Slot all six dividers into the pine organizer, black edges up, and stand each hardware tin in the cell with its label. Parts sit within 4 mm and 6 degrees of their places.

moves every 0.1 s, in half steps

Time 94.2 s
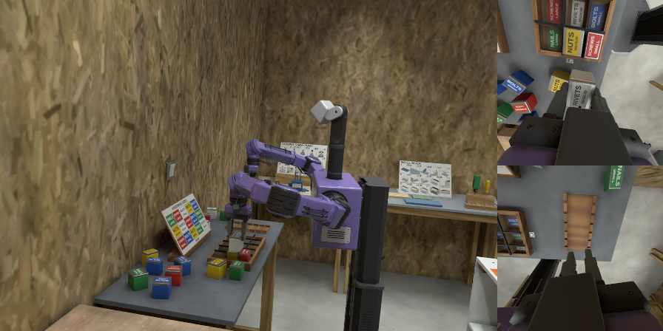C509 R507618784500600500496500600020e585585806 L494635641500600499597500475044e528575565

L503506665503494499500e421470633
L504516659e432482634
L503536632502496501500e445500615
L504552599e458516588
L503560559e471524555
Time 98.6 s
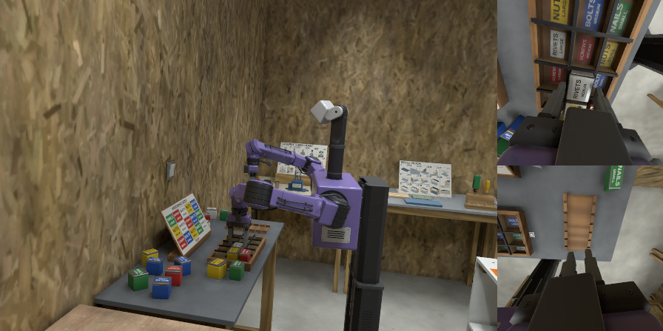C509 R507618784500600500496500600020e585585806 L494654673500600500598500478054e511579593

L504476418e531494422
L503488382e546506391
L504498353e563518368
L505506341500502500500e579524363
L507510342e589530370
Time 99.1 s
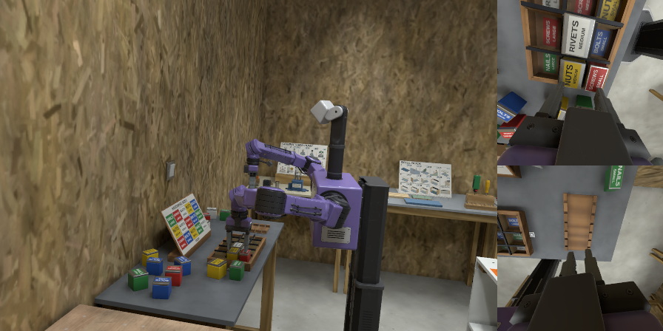C509 R507618784500600500496500600020e585585806 L495651648500600500598500478059e520580573

L507510355e593530385
L507508384e580526412
L506506414
L503504448
hold
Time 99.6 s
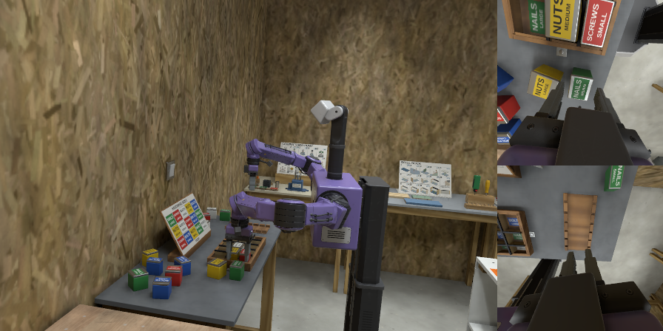C509 R507617784500600500496500600020e585585806 L496652629500600501597500478059e535585556

hold
hold
hold
L500504500
L500524500
L502544501
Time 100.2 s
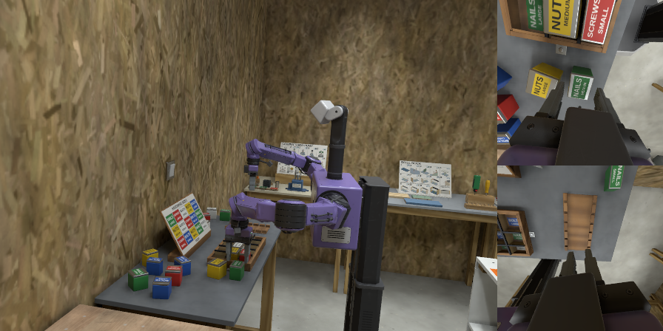C509 R507618784500600500496500600020e585585806 L496654628500600500597500478059e535585555

L502548501
L500536500
L500520500
L500508500500498500477
hold
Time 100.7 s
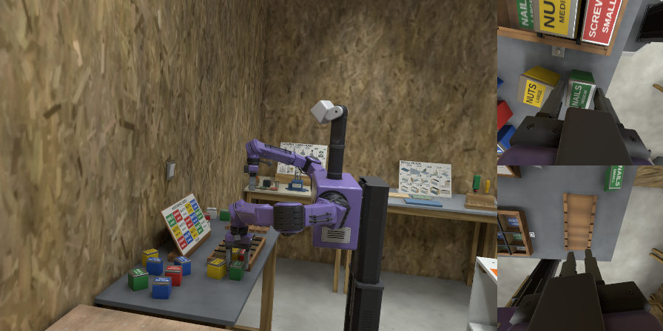C509 R507618784500600500496500600020e585585806 L496660628500600500598500478044e534587556

hold
hold
L500496500
L500476500
L501446503
L501406512e506470501
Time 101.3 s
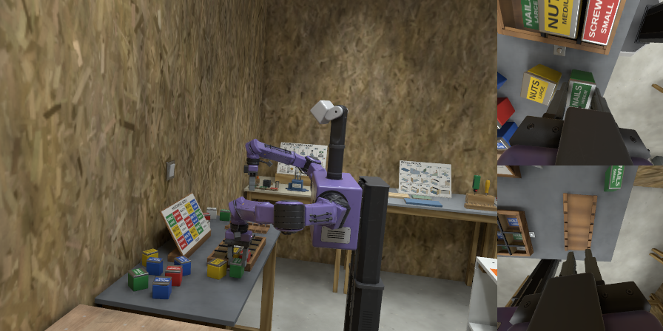C509 R507618784500600500496500600020e585585806 L496657628500600500598500479044e535586556

L503380530
L507380565
L509396602
L512432637e428436599
L513462657e421446619
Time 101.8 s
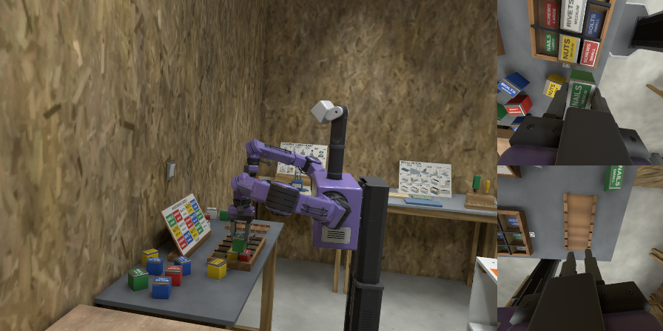C509 R507617784500600500496500600020e585585806 L497637641500600499598500479044e529575564

L516484670e420460635
L516494674e427468647
L518498675e439476655
L518500675e453484659
L519500678e466490663
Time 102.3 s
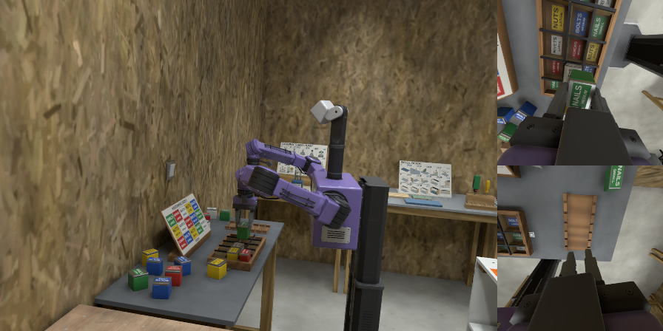C509 R507618784500600500496500600020e585585806 L500635678501600499598499479044e515568593

L517500677e479498665
L517504677e491508667
L517510672e504518664
L515532658e510534651
L513552635504498502500e513546630
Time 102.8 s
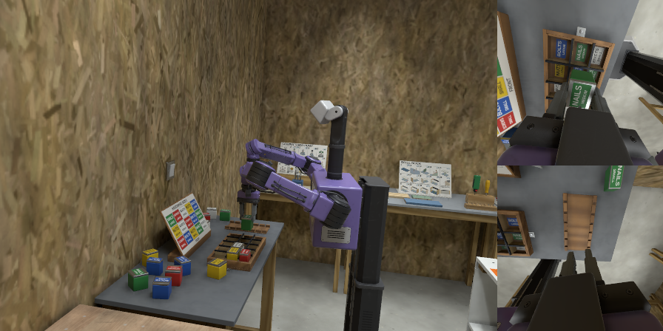C509 R507618784500600500496500600020e585585806 L504637711501600499598499478044e513569626

L509564593
L505560554
L502544523
hold
L499512502
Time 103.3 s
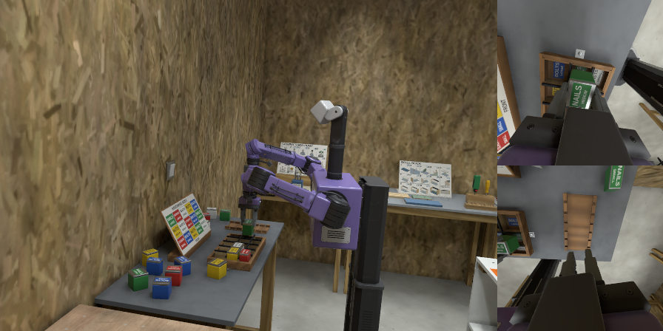C509 R507618784500600500496500600020e585585806 L505647720500600500598500479044e515576638

hold
hold
hold
hold
L501504498
L500510500
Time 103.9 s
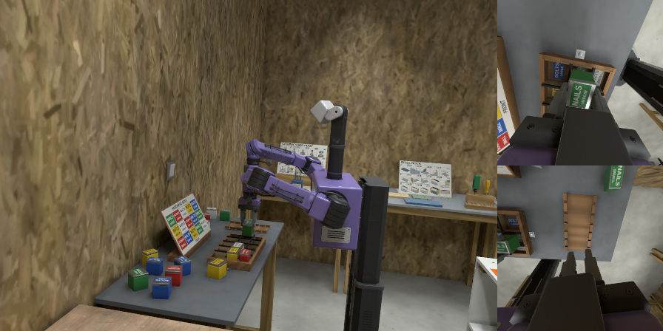C509 R507618784500600500496500600020e585585806 L505647720500600500598500479044e515576638

L500522500
L500532500
L500538500
L501538498500500500508
L501534498e496520505
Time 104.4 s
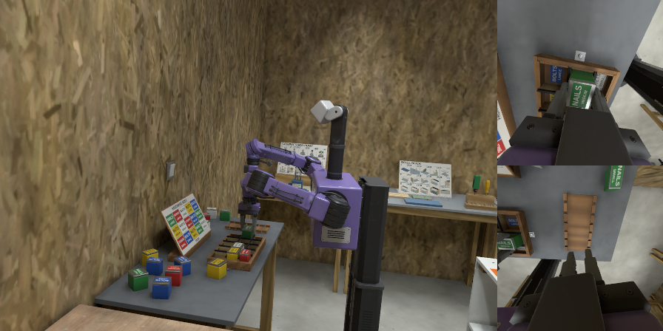C509 R507618784500600500496500600020e585585806 L505654720500600500598500479044e514579639

L501528498e496520505
L500522500e496518503
L500516500
L500510500
hold
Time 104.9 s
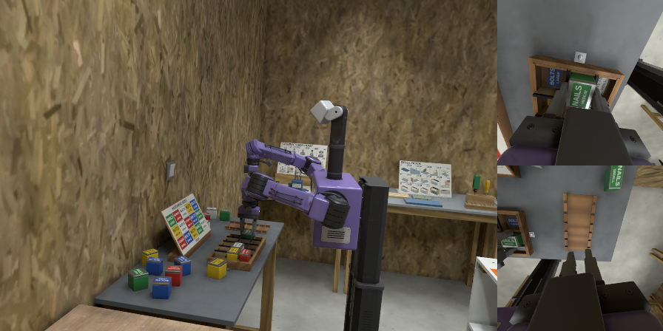C509 R507618784500600500496500600020e585585806 L505658720500600500598500479045e514582639

hold
hold
L501502498500500500510
L501502498500500500509
hold
hold
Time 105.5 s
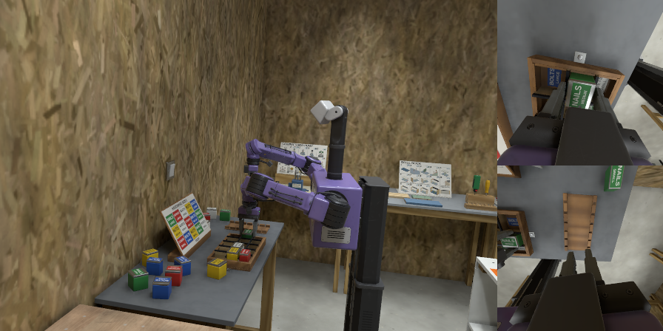C509 R507618784500600500496500600020e585585806 L505658720500600500598500479054e513582639

L500486500
L500462500
L500440500
L500432500
L500444500
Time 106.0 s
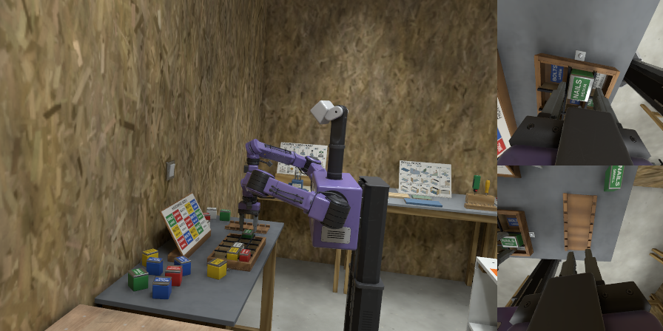C509 R507618784500600500496500600020e585585806 L505651720500600500598500479054e514578639

L500464500
Le500498500
hold
hold
hold
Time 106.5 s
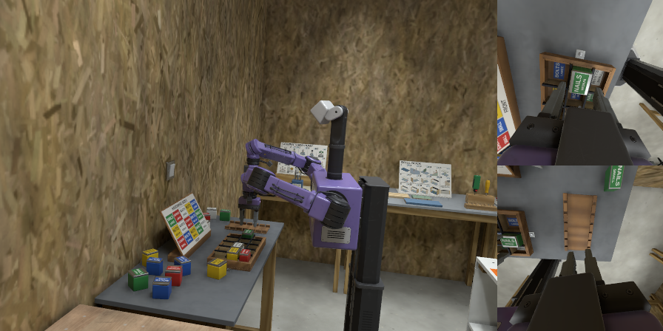C509 R507618784500600500496500600020e585585806 L505647720500600500598500479054e515576638

hold
B503500495
B512500482
R500500500 B525499462
R496504503 L495504502 B536498443
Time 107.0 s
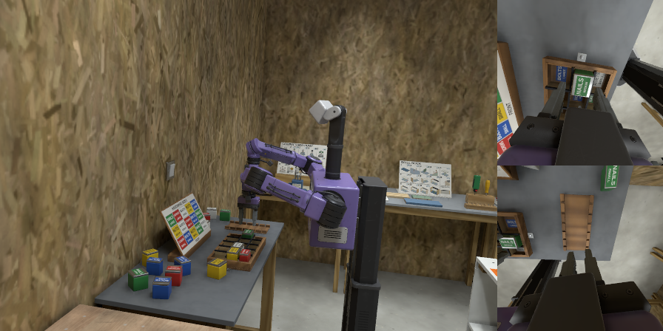C509 R507617788499600500500500600020e585585807 L503646724500600500597500476054e509576642

B542497432
R499504506 L499504506 B542497433
B537497440
L505496498 B528498455
R504496495 B515499475
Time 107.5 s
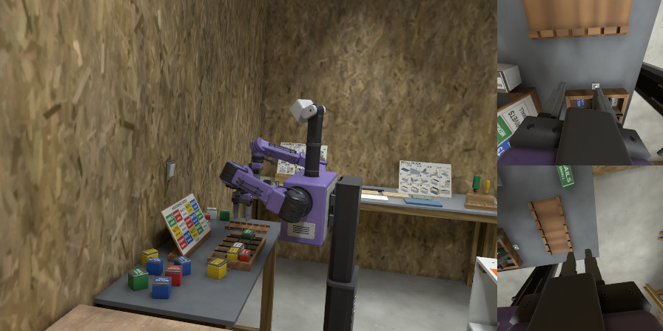C509 R513618808500600500520500598020e595586811 L496647747500600500590500457054e486576666

hold
R501496494 L501498494
hold
hold
hold
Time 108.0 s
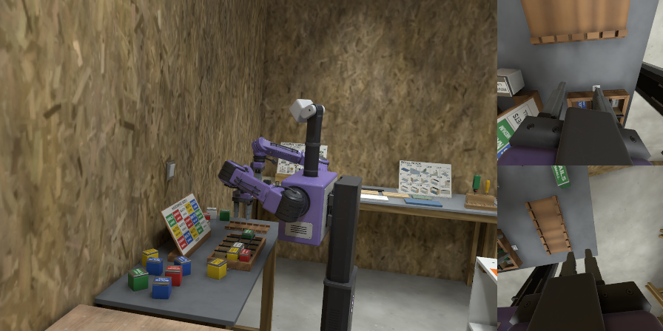C509 R515617810500600500522500597020e596585811 L496647749500600500589500455054e484576667

hold
hold
hold
L490500475500502500521
L478502449500504500500
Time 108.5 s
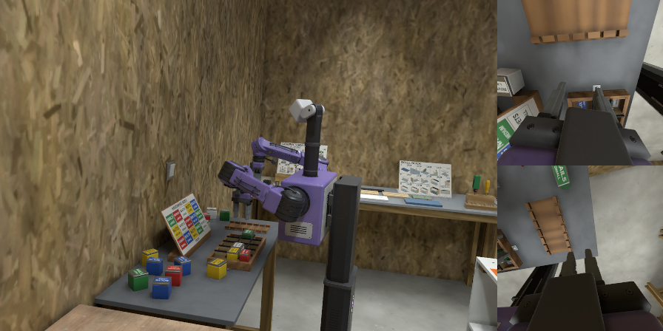C509 R514618810500600500522500598020e595585812 L496647748500600500589500455058e484576667

L459504409500508500500e453486413
L448504377500510500500e443490384
L437504354500512500500e443490360
L434504342500512500500e450496345
L431504338498512499500e462500338
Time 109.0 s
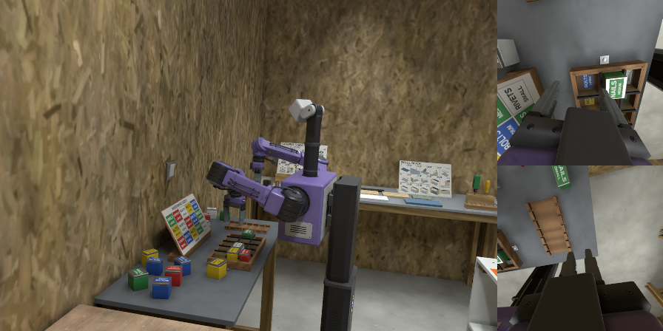C509 R514618810500600500522500598020e595585812 L485648726500600501586501449075e474574645

L432504337498512499500e475508335
L430504336498514499500e489514333
L430506336498514499500e503520335
L428506335498514499500e519524336
L428506335498514499500e532530340
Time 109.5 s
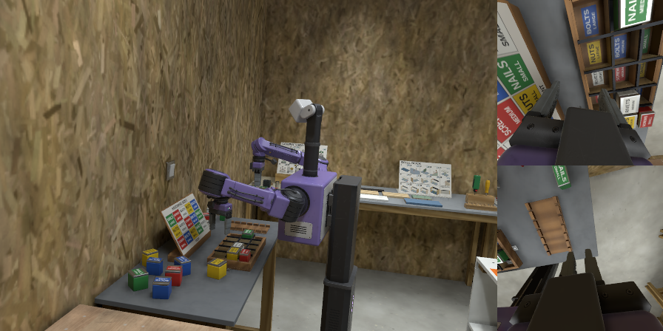C509 R514618810500600500522500597020e595585812 L473648698500600501582501442075e471577612

L425506338497512501500e544534348
L422506339497512501500e553536361
L417506340497512501500e560538374
L413506343498514499500e564536389
L407506347498514499500e564536404
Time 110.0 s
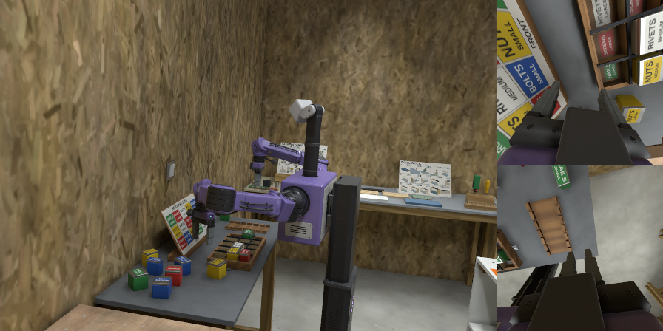C509 R514618810500600500522500598020e595585812 L456650664500600501576501435075e481584584

L403506350498514499500e557534423
L399506350497514501500e549532439
L397506349497512501500
L397508349497512501500
L397506349497512501500
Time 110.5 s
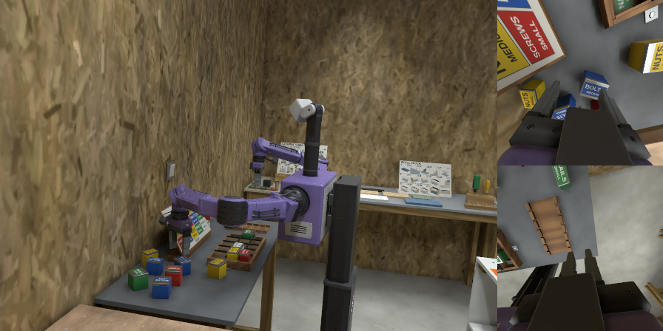C509 R514618810500600500522500597020e595585812 L438651638500600501570500429075e491590572

L398506351499514502500
L398506351499514502500
L402506358499512502500
L406504367499512502500
L424502390e481506516
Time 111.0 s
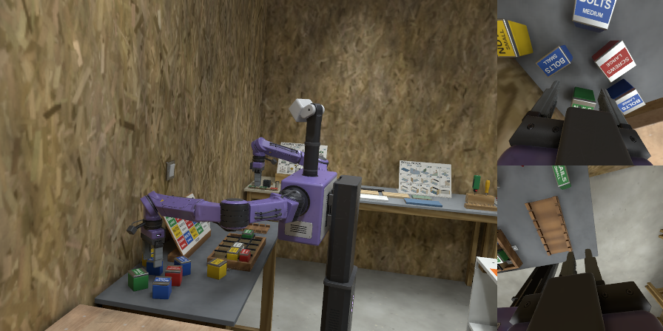C509 R514618810500600500522500597020e595585812 L419652610500600501564500423075e492591571

L442502417499508502500e484506515
L466500450e489504510
L483500474e493502505
Le497504501
hold
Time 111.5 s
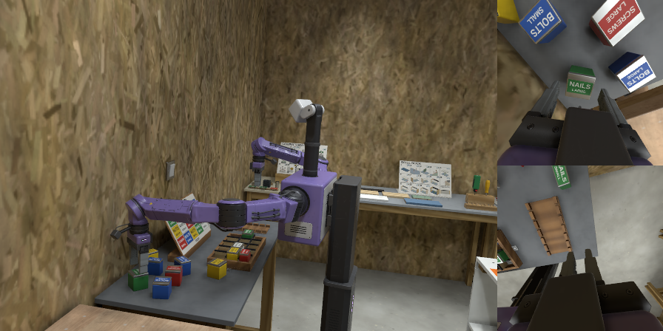C509 R514618810500600500522500598020e595585812 L410652597500600501560500420075e490591573

hold
hold
hold
L500522500
L502544501
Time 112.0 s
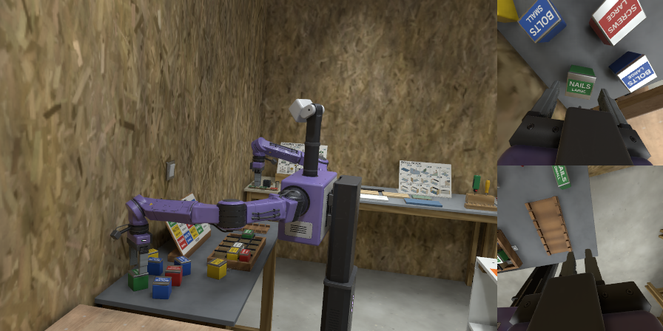C509 R514618810500600500522500597020e595585812 L410653597500600500560500420075e490592573

L502548501
L502538501
hold
L502510501500500500471
hold
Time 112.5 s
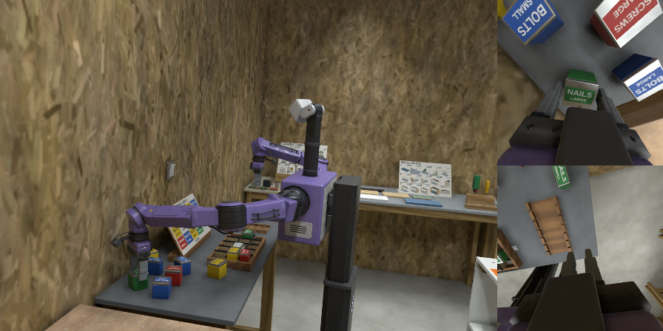C509 R514618810500600500522500597020e595585812 L410659597500600500560500420055e490593573

hold
hold
L501498498
L501476498
L504446502500496500500
L515408516500484500500
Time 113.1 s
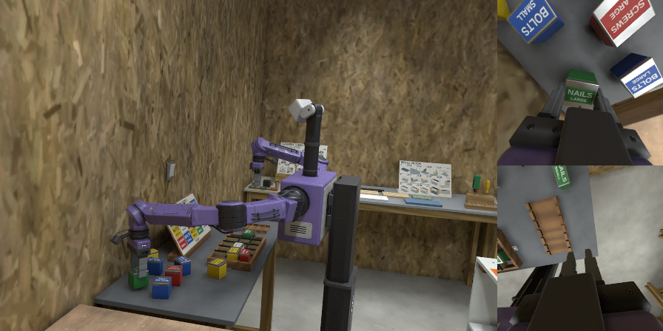C509 R514618810500600500522500598020e595585812 L410655597500600500561500421054e490593573

L532384531500470500500
L556392554500446500500
L579418576500424500500
L596452592501406498500
L605476601501398498500
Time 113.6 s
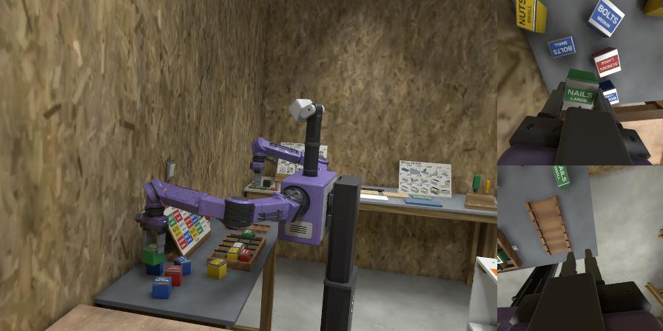C509 R514618810500600500522500597020e595585812 L423639609499600500589501453054e495589568

L609490605501394498500
L613496607501392498500
L613498607501390498500
L613498607502390496500e500498500
L613500607502390496500
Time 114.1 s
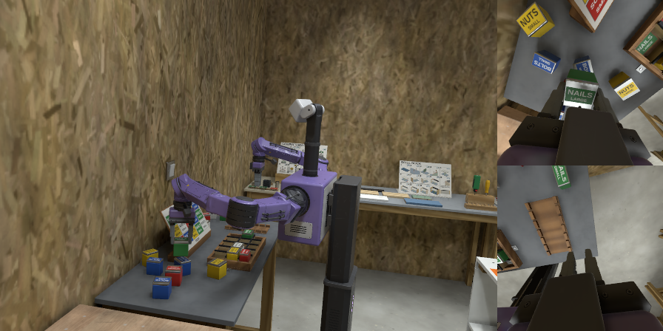C509 R514618810500600500522500597020e595585812 L442638628499600500599501517054e499588566

L613500607501390498500
L614500605501390498500
L614500605501390498500
L612502604501392498500
L607506600501398498500
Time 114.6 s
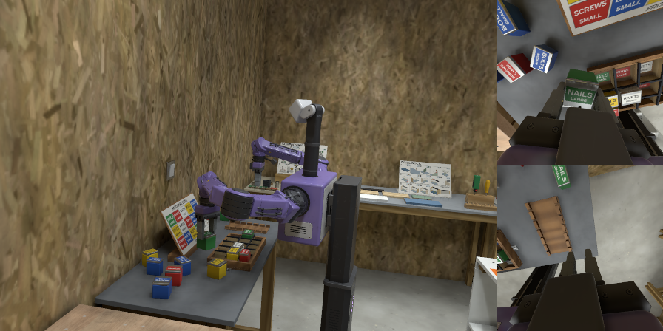C509 R514618810500600500522500598020e595585812 L465639650500600499556501583054e494583570

L591516583501412498500e461458548
L571526565503432499500
L545538541503456499500
L525542521
L512536508
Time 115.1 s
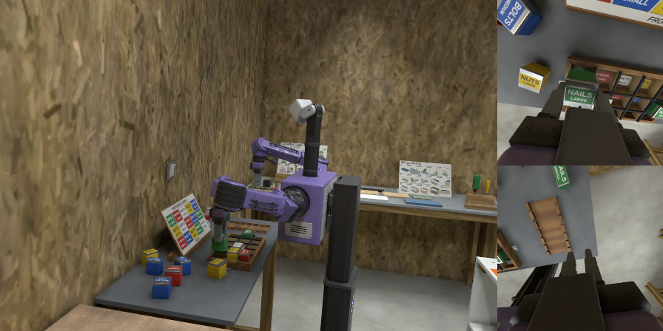C509 R514618810500600500522500598020e595585812 L477645660500600500522500598054e488577578

hold
L502510501
hold
L500500500
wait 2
L498504499
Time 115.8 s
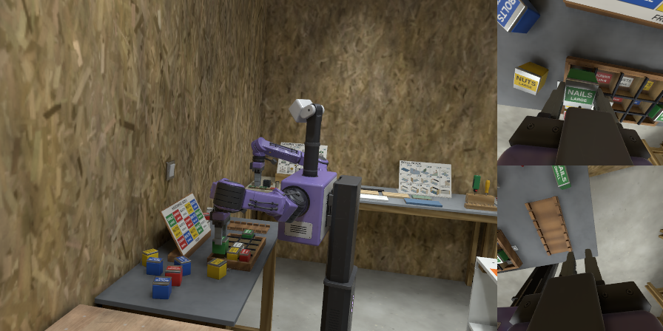C509 R514618810500600500522500597020e595585812 L477647661500600500521500598054e488578578

L499510502
L499522502
L500530500
L498536499
L497536501500500500508
